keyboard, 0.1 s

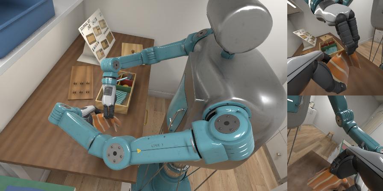R -54 655 521, 11 98 -16, -14 -14 -98, 1, tips 16 42 123, 21 57 125, 4 58 125. L -118 718 512, 43 90 -4, -9 0 -100, 62, tips 15 -8 124, 21 -85 125, 4 -85 125. Base. Camera 853, 10 70 71, 99 -14 0

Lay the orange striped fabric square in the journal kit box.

R> x1 L> x1 thumb 0 -2 0
